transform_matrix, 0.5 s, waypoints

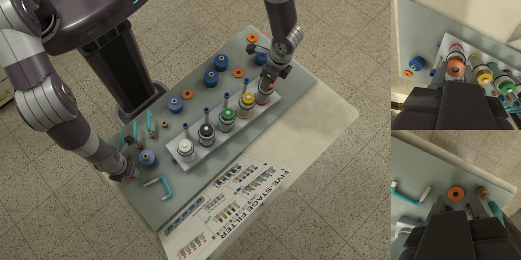R 399 -287 894, 1 0 -100, -83 -56 0, 58. L 524 272 1021, 0 0 -100, 19 -98 0, 44. Base. Camera 716 -197 1854, -27 19 -95, 67 74 -4
right matrix: 0.559 -0.829 0.005 0.399 -0.829 -0.559 -0.002 -0.287 0.005 -0.003 -1.000 0.894; gripper: 0.058
left matrix: 0.982 0.189 -0.003 0.524 0.189 -0.982 -0.002 0.272 -0.003 0.001 -1.000 1.021; gripper: 0.044
base: 0.000 0.000 0.000

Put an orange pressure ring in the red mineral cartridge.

right matrix: 0.559 -0.829 0.005 0.398 -0.829 -0.559 -0.001 -0.285 0.004 -0.004 -1.000 0.878
left matrix: 0.982 0.189 -0.002 0.524 0.189 -0.982 -0.001 0.272 -0.002 0.001 -1.000 1.020; gripper: 0.055
